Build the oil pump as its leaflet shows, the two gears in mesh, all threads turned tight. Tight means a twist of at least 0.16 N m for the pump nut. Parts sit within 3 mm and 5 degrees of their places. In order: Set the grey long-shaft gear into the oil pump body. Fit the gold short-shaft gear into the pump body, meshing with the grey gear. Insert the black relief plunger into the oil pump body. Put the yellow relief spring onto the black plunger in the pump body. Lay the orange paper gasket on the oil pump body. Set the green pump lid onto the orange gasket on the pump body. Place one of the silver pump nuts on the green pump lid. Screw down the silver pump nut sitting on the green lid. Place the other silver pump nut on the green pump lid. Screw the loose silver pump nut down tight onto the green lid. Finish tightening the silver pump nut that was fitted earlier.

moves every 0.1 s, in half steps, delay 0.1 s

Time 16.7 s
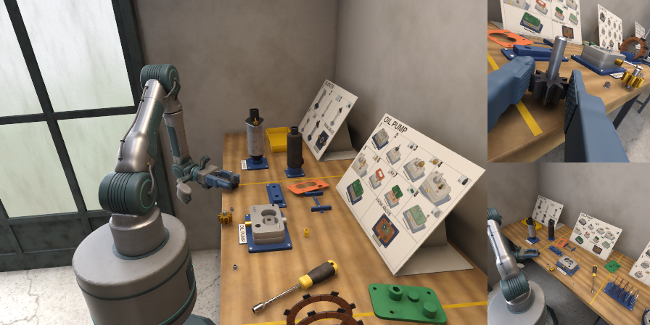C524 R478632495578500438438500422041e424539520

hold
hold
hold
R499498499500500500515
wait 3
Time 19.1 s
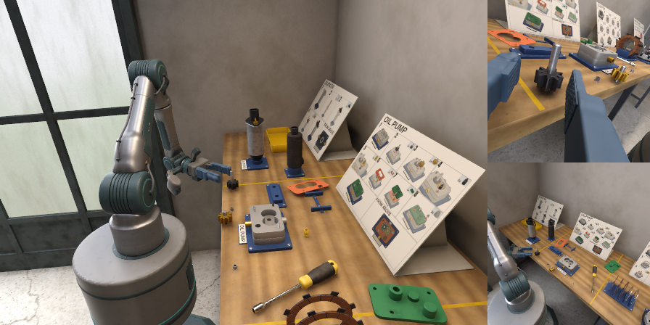C524 R468627503576510435435500424056e415531513

R498472507548526551470
R500472506558528555500
R503474506564530553500
R504476504565530549500
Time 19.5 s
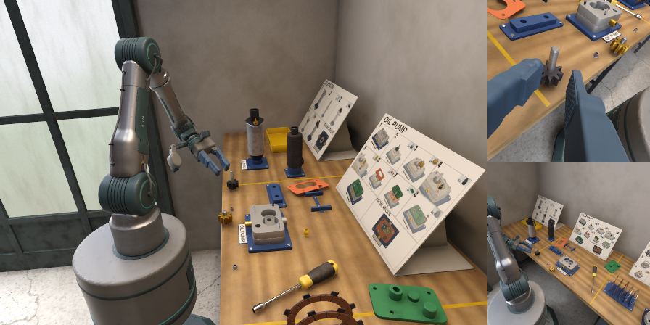C524 R469622504550559436421500438026e419513485

R507476504567530544500
R511478500570530542500
R516480496571528537500
R521486494567526530500
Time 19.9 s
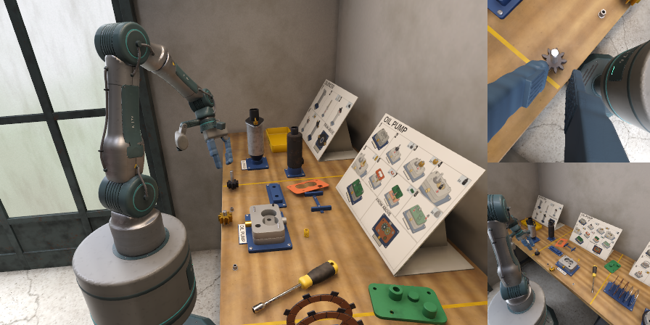C524 R471619504516593467410499456026e418505460

R523492492557522523500
R520498492543518514500
R514502492531512509500
R507504496515506505500
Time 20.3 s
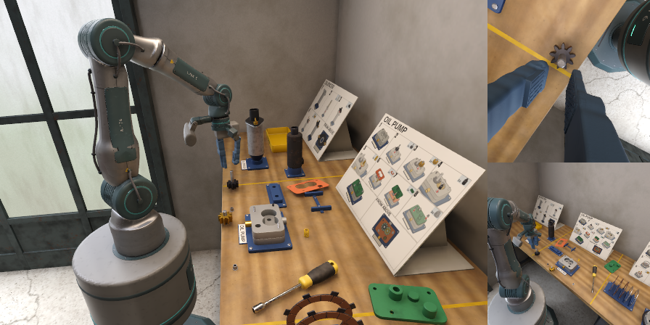C524 R475618503502600496405500468026e415504451

hold
hold
hold
hold
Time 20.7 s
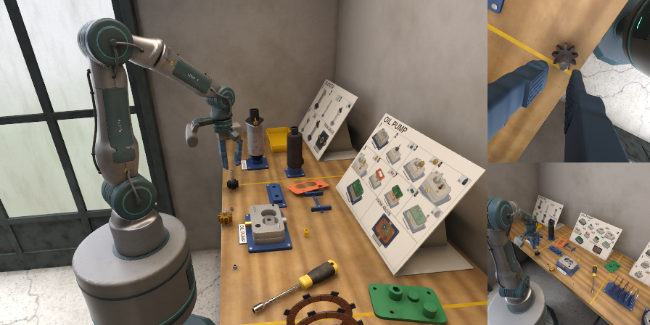C524 R475619503500600500405500469026e414504450

hold
hold
R497498497
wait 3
R499502499
R500504497
R502506496
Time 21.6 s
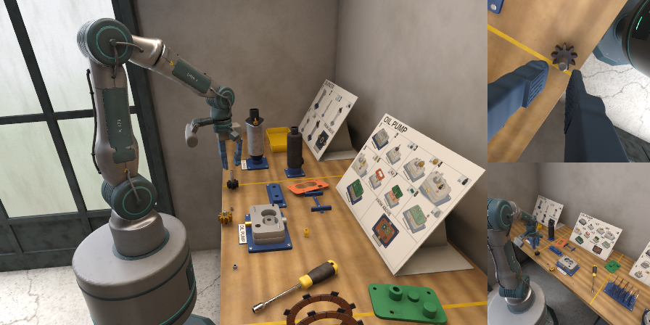C524 R475619502500600500405500469026e414504450

R502506496
R502510496
R500516497
R500526497
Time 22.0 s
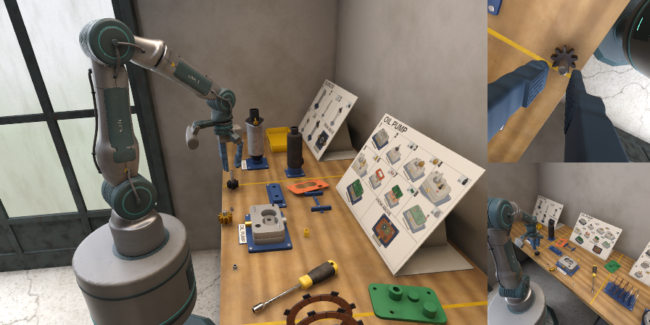C524 R476621502500600500405500469026e416504451

R500534497
R502536496
R500530494
R500516497
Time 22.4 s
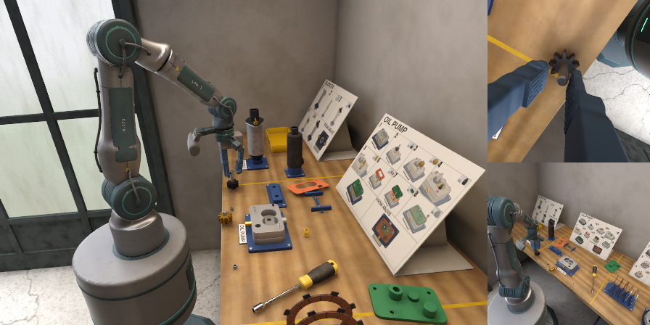C524 R476628501500600499405500469026e419505454

R501504499
R503498500
hold
R499498499
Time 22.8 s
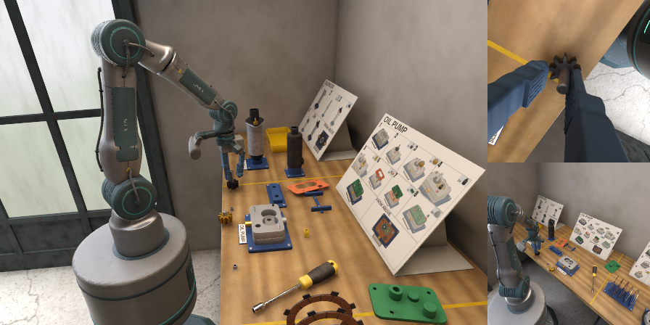C524 R477630501500600500405500469026e420505455

R499498499500500500474
hold
R499498499
hold
hold
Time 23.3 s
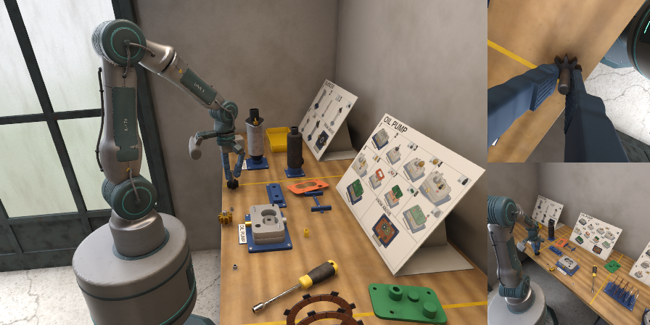C524 R477630501500600500405500469011e420505455

hold
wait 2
R500482494
R503464486
R514450459501502499500
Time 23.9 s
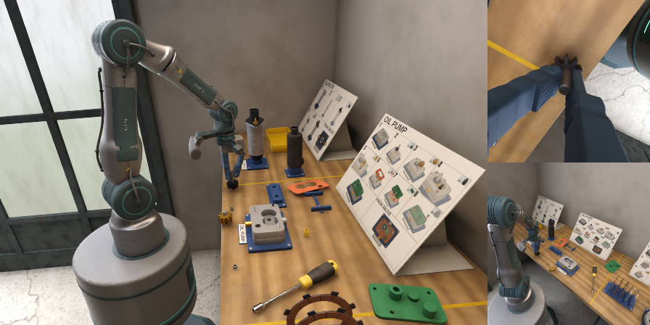C524 R477628501500600499405500469011e418505453

R527448433
R539452408500508500500
R545458394499512499500
R549466385499516499500
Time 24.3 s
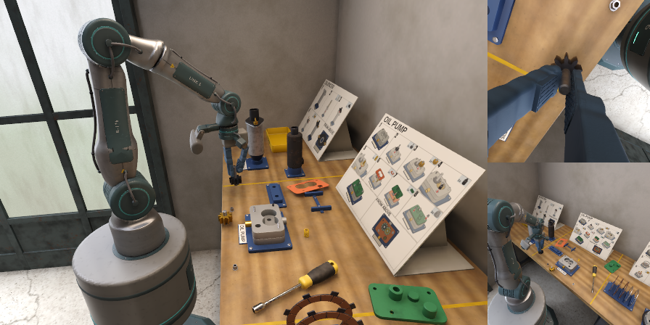C524 R483619487500600501404500473011e412504446

R550470384499518499500
R553476384497518500500
R554480386496518498500
R553486390496514498500
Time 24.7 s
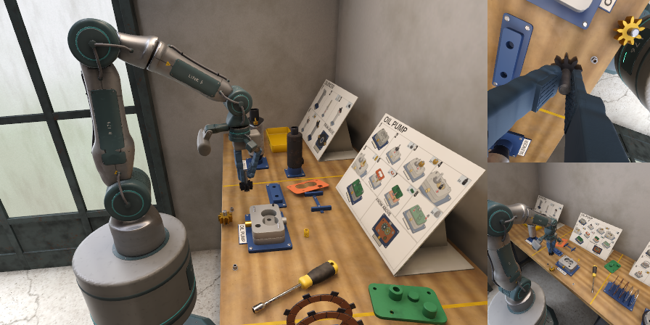C524 R493614464499600502401500484011e412504445

R550492398496510498500
R545500414
R539506430
R530510453
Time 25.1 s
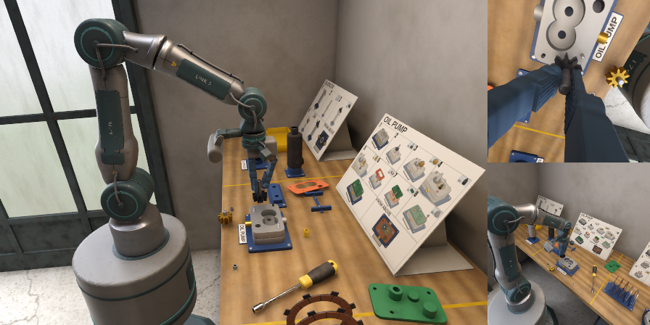C524 R502613447500600501400500490011e418504444

R521512472
R510506488
hold
hold
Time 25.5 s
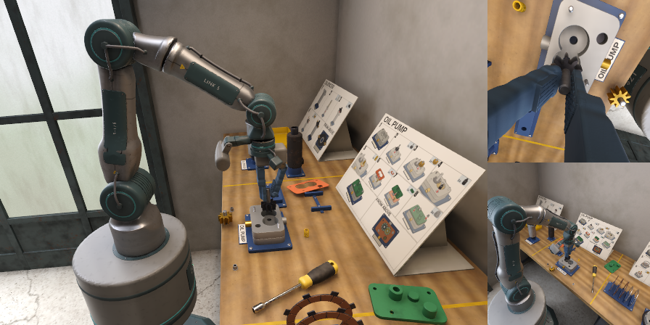C524 R506615440500600500400500490011e423505443

hold
hold
hold
R500496503
R501496504
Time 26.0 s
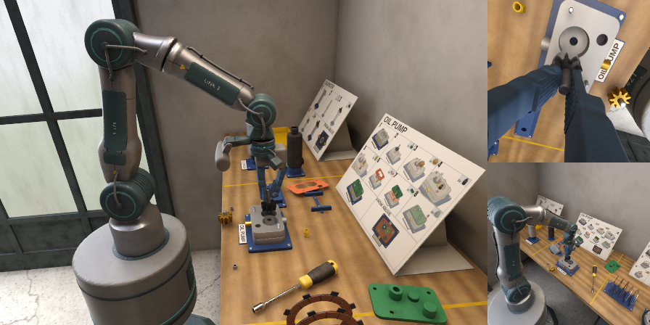C524 R506615440500600500400500490011e423505443

hold
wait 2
R496500501
R494504503
R494506503
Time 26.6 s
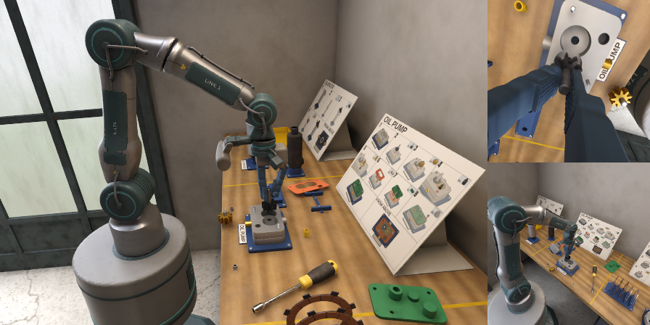C524 R507616440500600500400500490011e423505444

R496508501
R497508500
R497508500
R499508501
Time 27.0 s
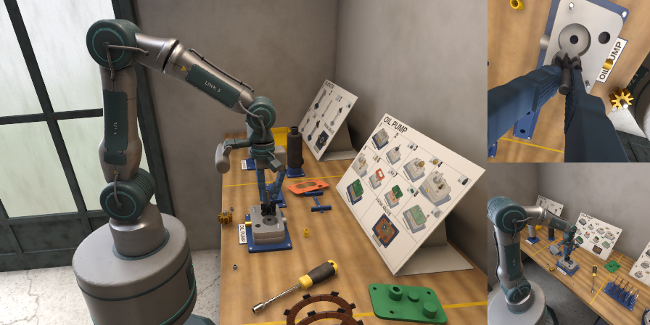C524 R506618441500600500400500490011e424505444

R499510501
R499510501
R497510500
R497508500
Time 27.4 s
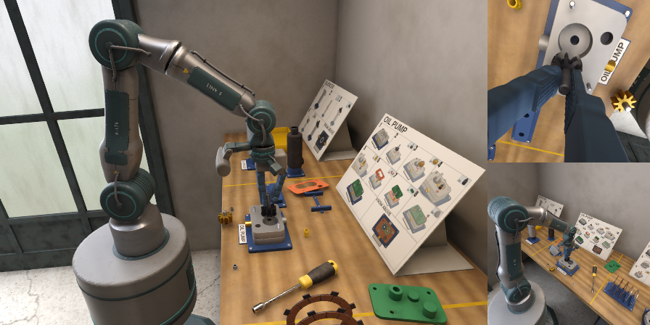C524 R506620441500600500400500490011e426505444

R497508500
R499508499
R499508499
R499508501
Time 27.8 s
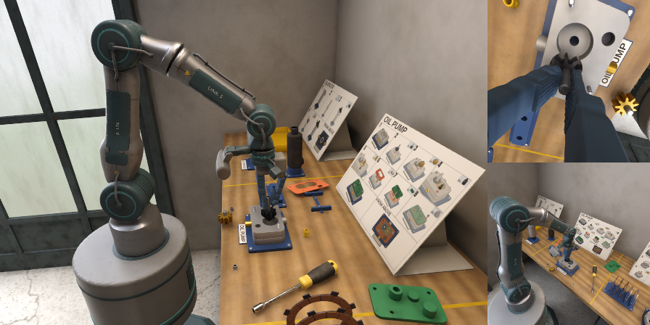C524 R506623440500600500400500490011e427505443

R499506501
R499504501
R497502500
R497504500
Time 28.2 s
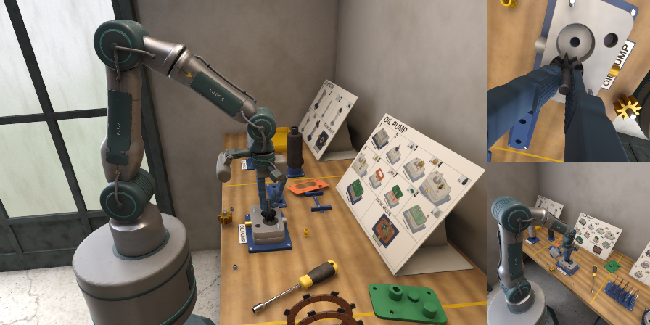C524 R506625441500600500400500490011e428506443

R497504500
hold
R499500501
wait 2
R499496501
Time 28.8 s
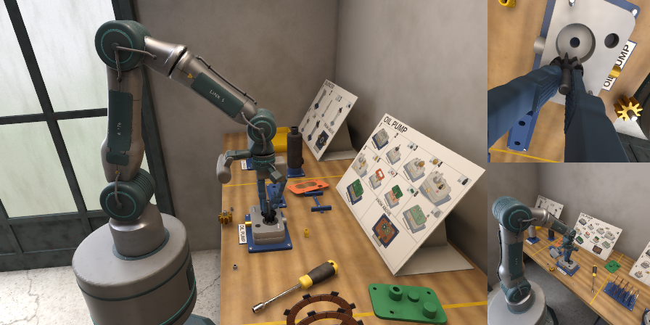C524 R506625441500600500400500490011e429506443

hold
hold
hold
R497498500500500500511
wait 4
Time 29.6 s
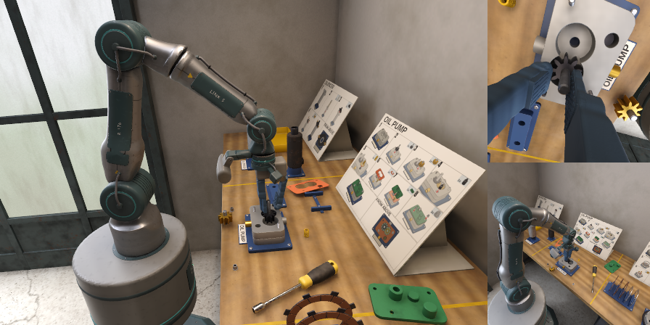C524 R506625441500600500400500490022e428506443

hold
R497496500
hold
hold
R497498500
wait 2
R497480500
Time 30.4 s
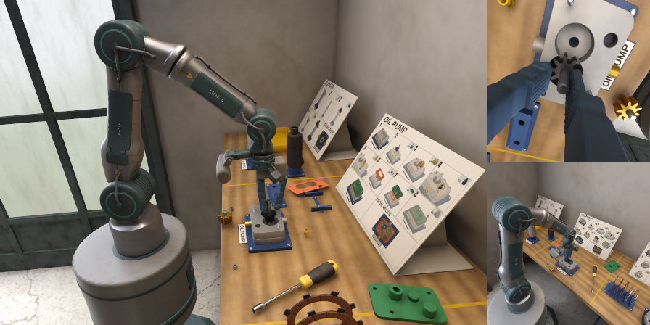C524 R506625441500600500400500490022e428506443

R497462500
R497450500
R494452503500500500495
R479460506500500506500
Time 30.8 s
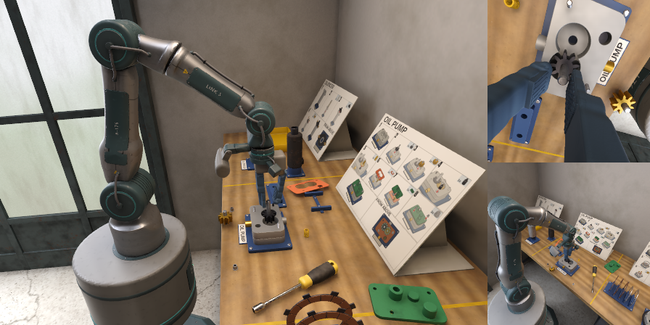C524 R506618440500600500400500490022e423505444

R457470513500500508500
R434488521500500514500
R413506527498500518500
R403526531498500524500
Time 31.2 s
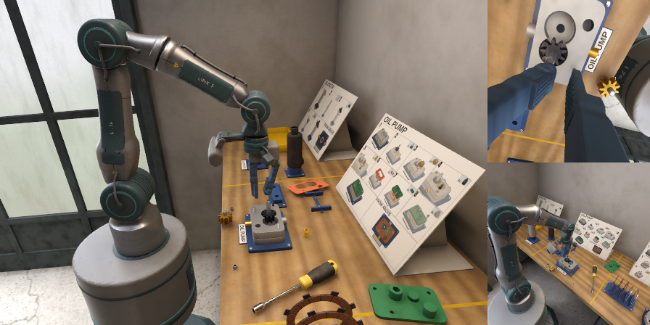C524 R496614444493600499401493490017e416504444

R402538530498500524500
R414544526498500521500
R430542522500500514500
R453532517501500510500
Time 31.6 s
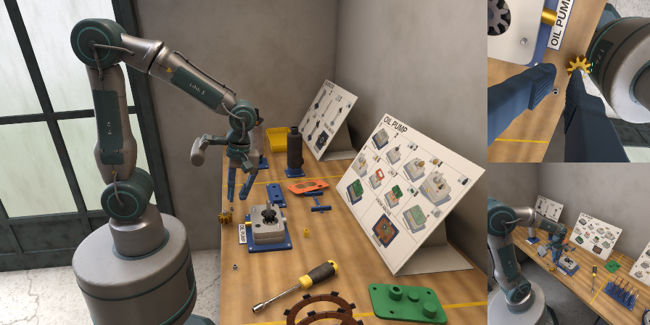C524 R478622449479598497403479491017e414504445

R469522510
R486510505
hold
hold
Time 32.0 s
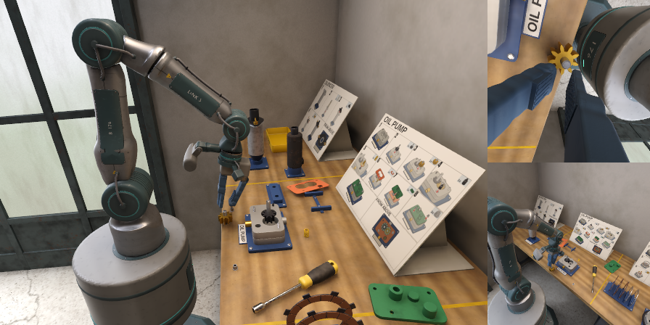C524 R473626451476597498403476491017e415504445

hold
R496512493
R493526487
R495534486
R496528490
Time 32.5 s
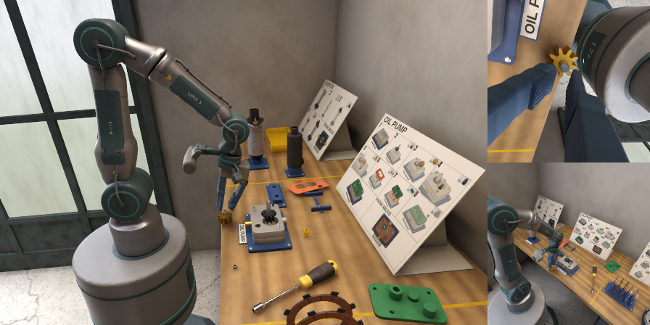C524 R472628450476597498404475490017e416504445

R497516494
R497504497
R499502499499500499483
hold
